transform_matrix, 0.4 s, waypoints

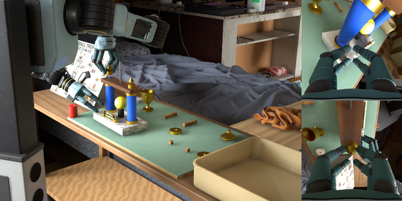R 486 -65 215, 0 0 -100, -82 57 0, 21, tips 19 -19 131, 19 18 131, -19 11 129, -19 -13 129. L 442 -41 72, -7 -87 -49, -85 -21 49, 5, tips 19 11 131, 19 -10 131, -19 -11 131, -19 11 131. Base. Camera -1089 -791 654, 90 31 -31, 32 -95 0
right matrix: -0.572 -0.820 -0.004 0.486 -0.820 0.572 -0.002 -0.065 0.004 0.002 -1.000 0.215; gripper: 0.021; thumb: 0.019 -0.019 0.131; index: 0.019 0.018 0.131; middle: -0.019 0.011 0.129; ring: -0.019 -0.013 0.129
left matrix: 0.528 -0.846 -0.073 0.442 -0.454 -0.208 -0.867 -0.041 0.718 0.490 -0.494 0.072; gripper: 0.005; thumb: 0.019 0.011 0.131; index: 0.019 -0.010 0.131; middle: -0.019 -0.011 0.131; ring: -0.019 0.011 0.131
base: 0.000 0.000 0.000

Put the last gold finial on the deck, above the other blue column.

right matrix: -0.572 -0.820 -0.005 0.487 -0.820 0.572 -0.003 -0.067 0.005 0.003 -1.000 0.213; gripper: 0.006; thumb: 0.019 -0.015 0.130; index: 0.019 0.012 0.129; middle: -0.019 0.013 0.130; ring: -0.019 -0.015 0.130
left matrix: 0.529 -0.846 -0.073 0.443 -0.455 -0.210 -0.865 -0.040 0.716 0.491 -0.496 0.068; index: 0.019 -0.011 0.132; middle: -0.019 -0.030 0.135; ring: -0.019 0.011 0.132
